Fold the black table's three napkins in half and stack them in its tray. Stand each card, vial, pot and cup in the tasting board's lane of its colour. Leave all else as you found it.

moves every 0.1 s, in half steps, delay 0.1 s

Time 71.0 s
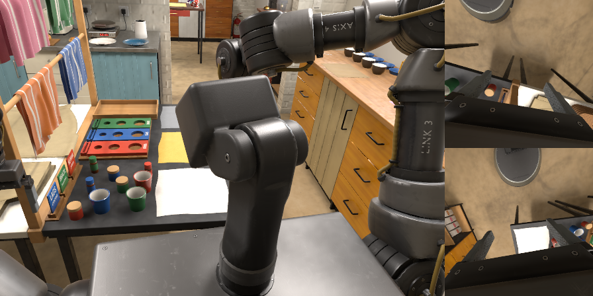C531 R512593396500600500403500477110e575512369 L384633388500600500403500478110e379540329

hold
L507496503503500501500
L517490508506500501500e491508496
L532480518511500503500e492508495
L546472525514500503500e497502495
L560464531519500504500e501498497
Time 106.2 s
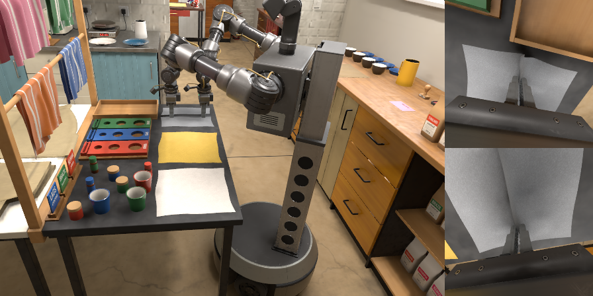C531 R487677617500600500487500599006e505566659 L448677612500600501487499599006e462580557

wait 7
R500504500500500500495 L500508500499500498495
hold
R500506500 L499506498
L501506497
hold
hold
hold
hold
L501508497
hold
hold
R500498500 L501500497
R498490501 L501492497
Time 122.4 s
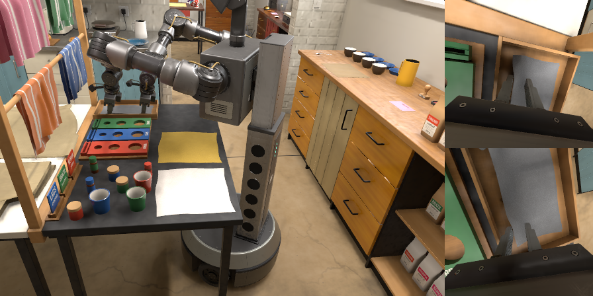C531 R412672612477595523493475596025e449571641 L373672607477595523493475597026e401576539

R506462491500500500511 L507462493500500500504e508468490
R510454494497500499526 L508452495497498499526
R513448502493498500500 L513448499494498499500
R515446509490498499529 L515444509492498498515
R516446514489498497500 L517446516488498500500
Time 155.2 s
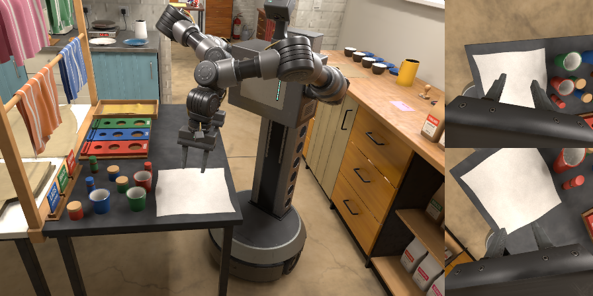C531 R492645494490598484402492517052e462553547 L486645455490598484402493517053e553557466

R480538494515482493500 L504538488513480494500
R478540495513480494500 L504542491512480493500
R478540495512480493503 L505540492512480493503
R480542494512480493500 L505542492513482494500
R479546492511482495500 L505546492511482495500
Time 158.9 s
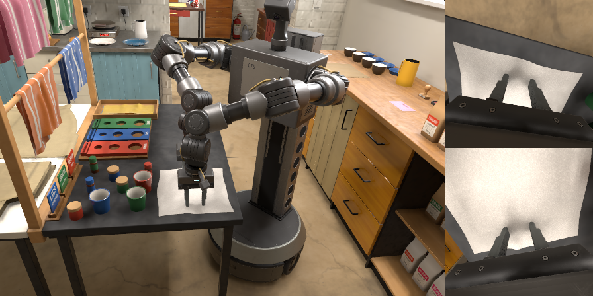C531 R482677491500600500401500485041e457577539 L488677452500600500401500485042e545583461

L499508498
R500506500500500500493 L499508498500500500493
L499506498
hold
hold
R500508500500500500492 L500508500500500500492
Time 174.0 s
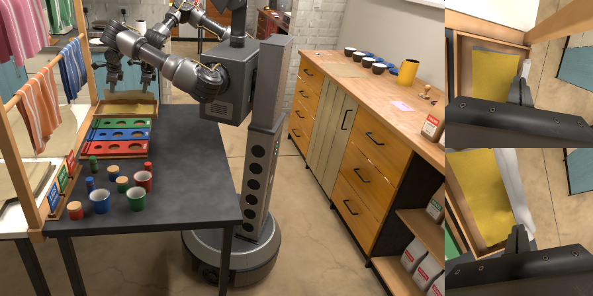C531 R411655633477595523493475596001e457558659 L372655628477594524493474596002e408569556

R503520467 L502522468
R503520467 L502520468
R503520467 L502520466
R503518467 L502518466
R502516466 L502516466
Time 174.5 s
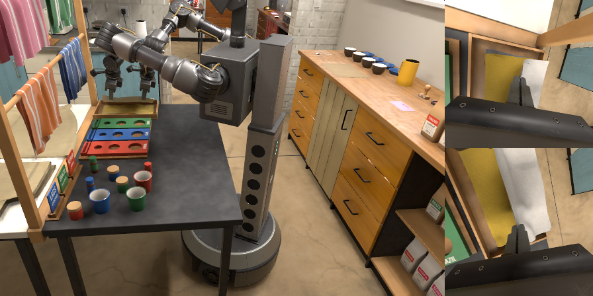C531 R411660624477595523493475596001e454563652 L372660619477594524493474596002e405570548

R502516466 L502516466
R503518467 L502518466
R504522472 L503522470
R503526475 L501526476
R502526480 L502526480
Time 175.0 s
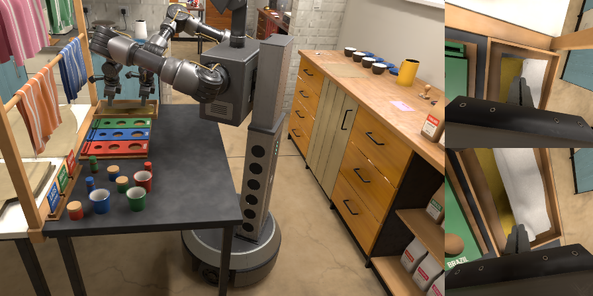C531 R412665616477595523493475596001e451567645 L373665611476594524493474596002e402572540

R502524485 L499524484
R501516490 L500518488
R502512492 L500512493
hold
L500502500
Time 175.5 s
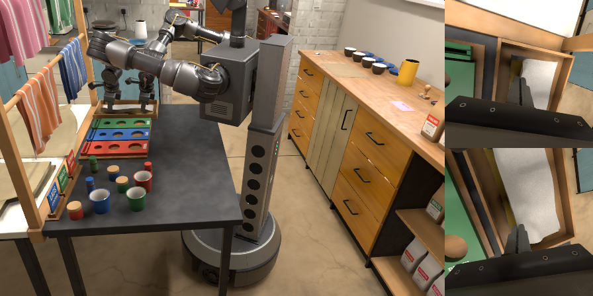C531 R412670612477595523493475596001e450571641 L373670607477594524493474596002e401575537

hold
hold
hold
R500500500500500500522 L500498500500500500522
hold
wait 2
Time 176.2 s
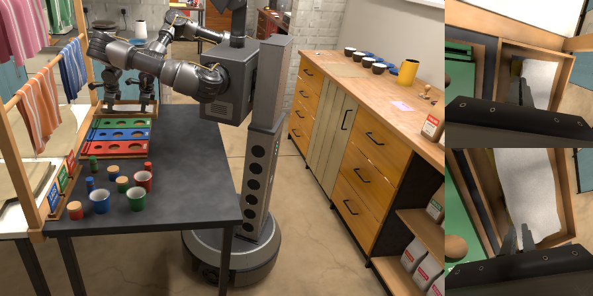C531 R412671612477595523493475596020e450571641 L373670607477594524493474596009e401576537

hold
hold
R502496496 L501498497
R505494492 L502494492
R505488485 L505488485
R506482480 L508480479
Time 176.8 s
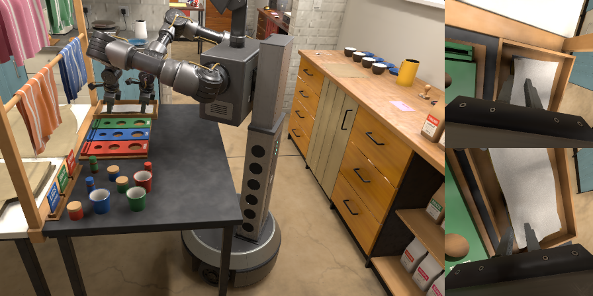C531 R412670611477595523493475597023e450571641 L373670606477594524493474596024e401575536

R508472479500500500504 L508472479500500500504
R508462486 L508462486e509466488
R510456496498498501509 L510456496497500499508
R510454505 L512454504
R511456510494500499507 L512458509494498499507
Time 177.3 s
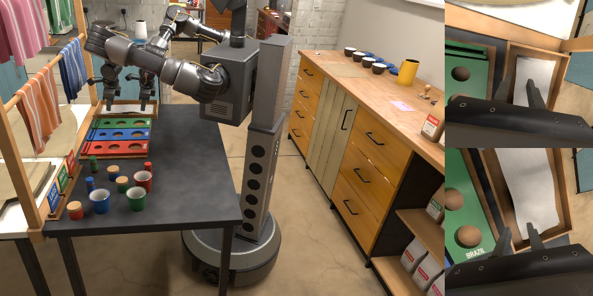C531 R414662607477595523493475597032e452566639 L375662602477594523493474596033e402568532

R511458514492500498500e516462537 L511458514492498498500
R512458519490498499506 L512458519489498497507
R512458523490496499500 L512456523487498498500
R514458522489498497507 L514458522488498500506
R513458520489498497500 L514458522488498500500
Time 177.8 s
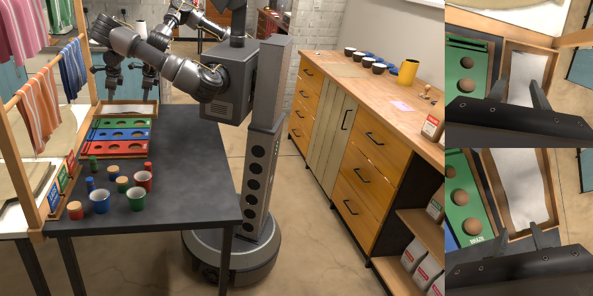C531 R417651611477596516491481598045e456557649 L378651606478596516491482598047e406561539

R511460517489498497505 L512462519490498499505
R510466515490498499500 L510464515492498498500
R508474514492498498500 L507472512492498498500
R505480508 L506480510
R503488505 L503490505
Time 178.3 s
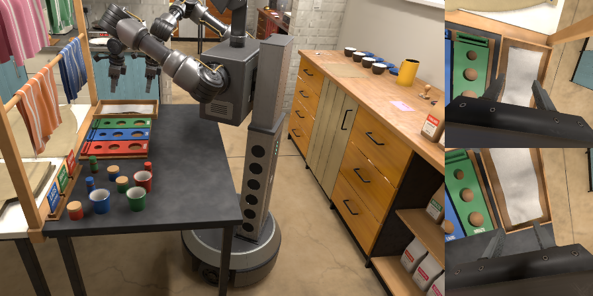C531 R420642616478597507489490599057e461551661 L381642611478597508489490599058e412555549

hold
R500500500500500500503 L499500498500500500503
hold
hold
hold
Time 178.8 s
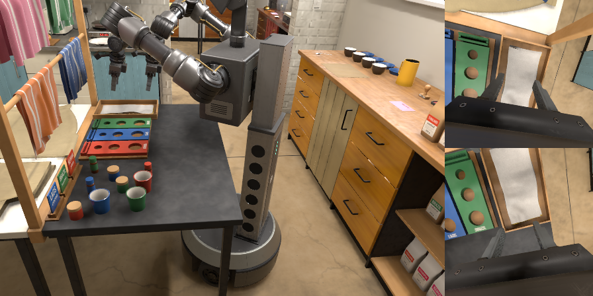C531 R420641616478597506489491599058e461551663 L381641611478597507489491599061e413554550

hold
hold
R507500512
R514498527499500498500
R527496547498500497500
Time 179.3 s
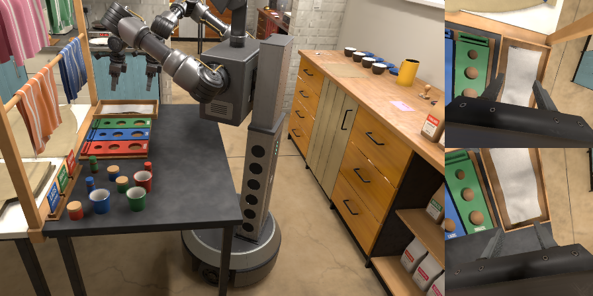C531 R420641617478597506489491599060e462551663 L381641611478597507489491599061e413554550

R535496563
R542498575500500496500
R546496582500500496500e541492578
R547496584499500494500e550492580
R547496586
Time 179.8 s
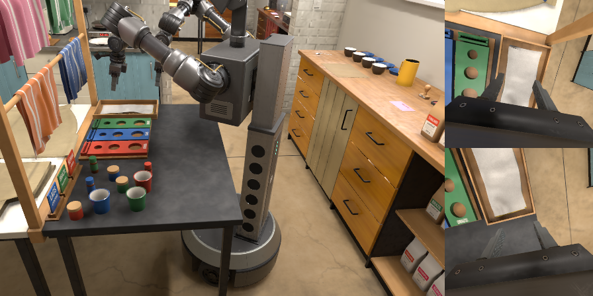C531 R429640633481598505489493599060e469549680 L381641611478597507489491599061e413554550

R546496585499500494500
R546496585
R547496584499500494500
R548496585
R548496585500500496500e571504564
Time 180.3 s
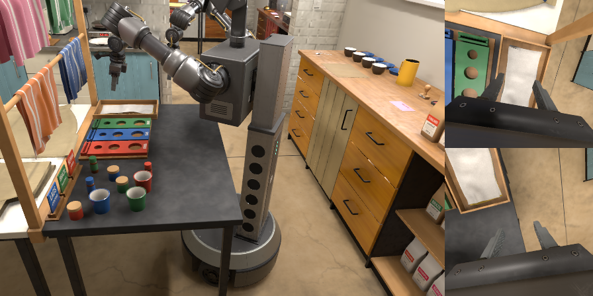C531 R441639655485599504488495599060e483550700 L381641611478597507489491599061e413554550

R547496584500500496500e571504557
R542496575499500494500
R536498565
R524498546501500497500
R516498530501500497500
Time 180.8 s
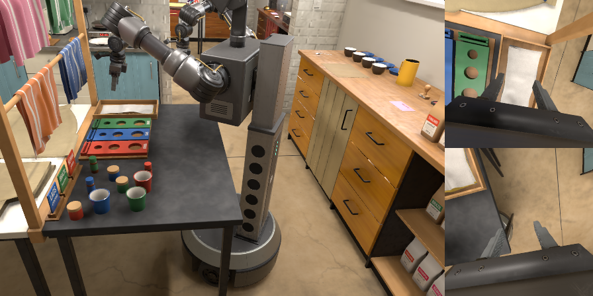C531 R452638675489599502488496599060e501553716 L381641611478597507489491599061e413554550

R508498514
hold
R500500500
hold
hold
B499500504
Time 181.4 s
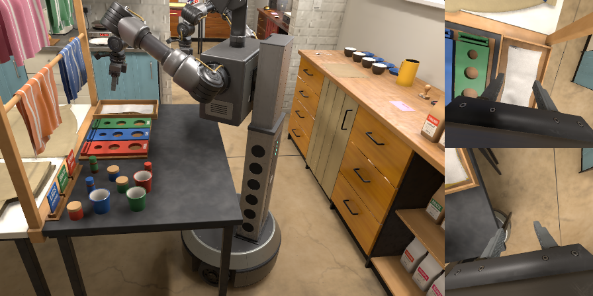C531 R454638679490599502488496599060e504554718 L381641611478597507489491599061e413554550

B496500516
B492500533
R500498496 L500498493 B489499549
R499498494 L500498493500498500500 B486499561
R499498494 B484499566
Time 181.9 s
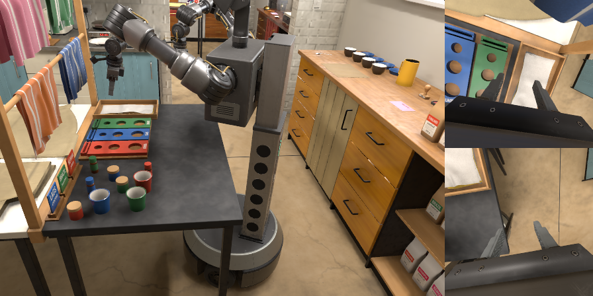C531 R447638668490599501477496597060e494554714 L382641593478597504478491597061e418554539

L502500499 B483499567
R501500502500498500500 B484499566
B486499557
R500500500 B489500545
B493500530
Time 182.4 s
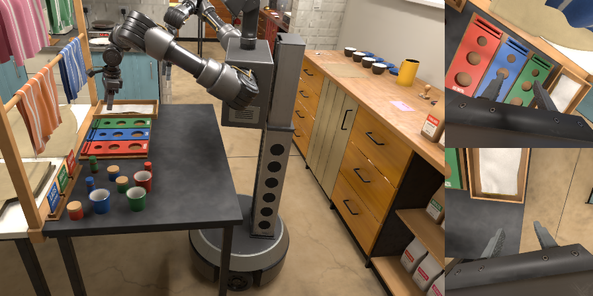C531 R436638643490599499454496589060e471554699 L390641555477597499456491589061e439554510

R500500504 L499500506 B497500514
R501500506500502500500 L497500507
hold
hold
hold
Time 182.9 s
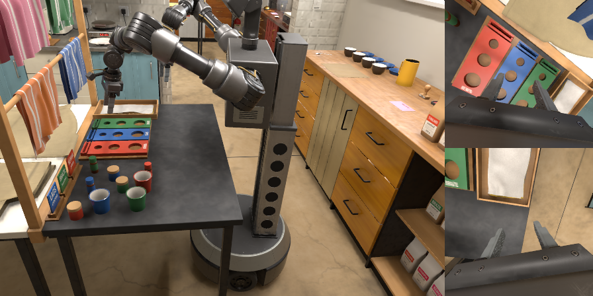C531 R435638640490599499452496587060e466553695 L392641550478597497453491588061e444554505

L502500499
L500500500500502500500
hold
L500500500
hold
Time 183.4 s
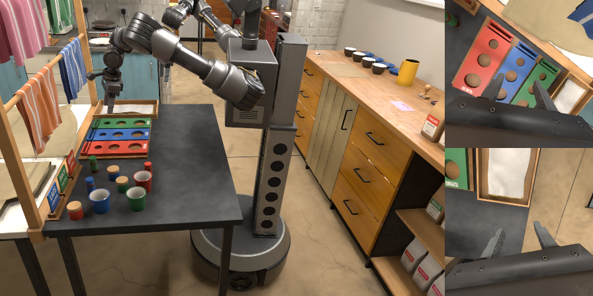C531 R435638640490599499452496587060e466553695 L392641550478597498453491588061e444554505

hold
L497500488498504504500
L496500474497508507505
L490502454493514511500
L488502439491518512510
L485504427489522516500
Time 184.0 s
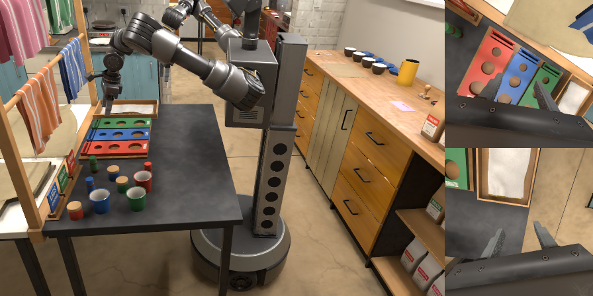C531 R435638640490599499452496587060e466553695 L390641544472596496460492591071e445553501

L485504420488524519505
L485504420487524520500
L484504418487524520504
L484506418489520521500e514524416
L484510418491516520500e513538407
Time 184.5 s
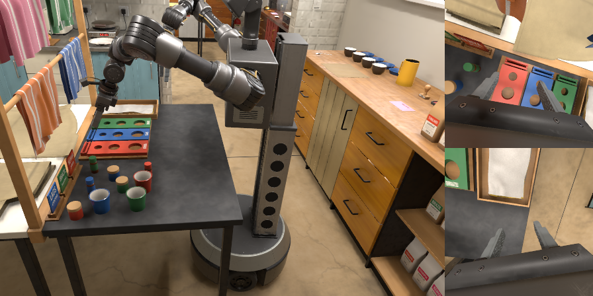C531 R435638640490599499452496587060e466553695 L387642524456589493481498598080e448553485

L484518413493510519500e513552404
L484522411494506518500e520550407
L486526410497502518500e525546416
L485524412497500518500
L488524420499500517500e531552424
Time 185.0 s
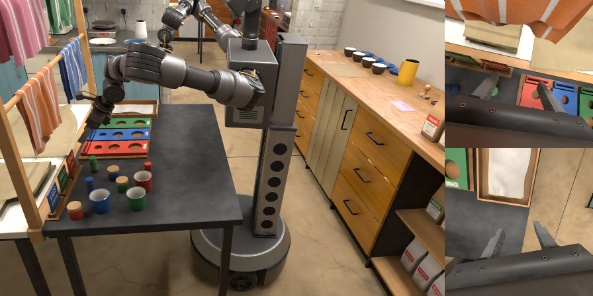C531 R435638640490599499452496587060e466553695 L383647501441581493488500599080e453564462

L488520432500500514500e529554433
L492516449499500510500
L493508466500500507500
L498504485
hold
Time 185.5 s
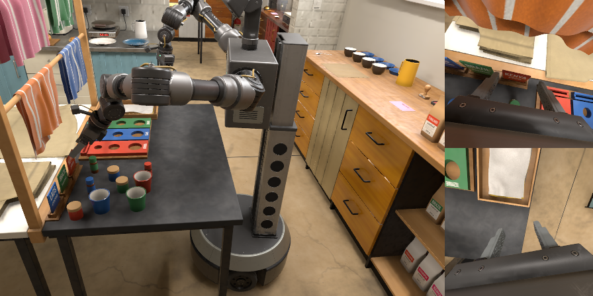C531 R435638640490599499452496587060e466553695 L380651488434575492488500599080e459574448

hold
hold
L497504499
L494510499
L489518497
L483524496
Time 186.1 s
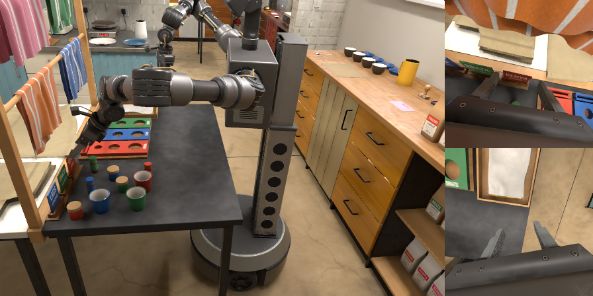C531 R435638640490599499452496587060e466553695 L380652487434575492488500599080e459575447

L480530494
L481532493
L482530494
L485526495498502501500
L488518496
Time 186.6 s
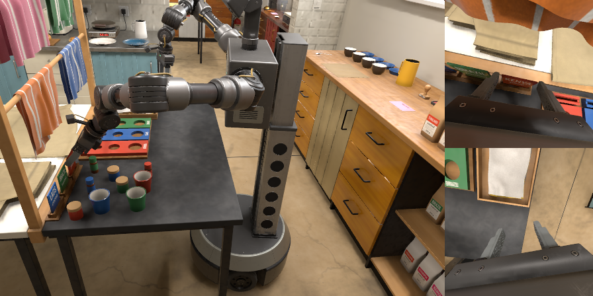C531 R435638640490599499452496587060e466553695 L375660486434575492488500599080e457580448

L493510497
L497504499
hold
hold
hold
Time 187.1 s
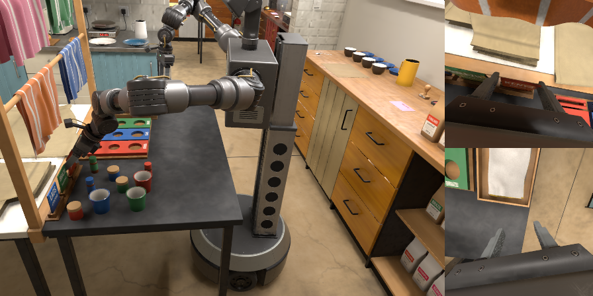C531 R435638640490599499452496587060e466553695 L374662485434574492488500599080e456582448

L500500500500500500497
hold
L500500500500500500497
hold
L500498500500500500497
hold
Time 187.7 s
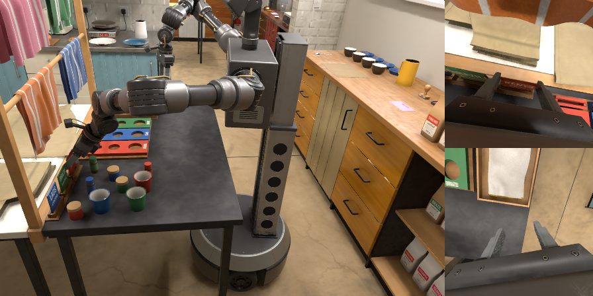C531 R435638640490599499452496587060e466553695 L373662485434574492488500599074e456582449

L500500500500500500497
hold
L500500500500500500497
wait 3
L500498500
L500494500
L500488500
L500482500
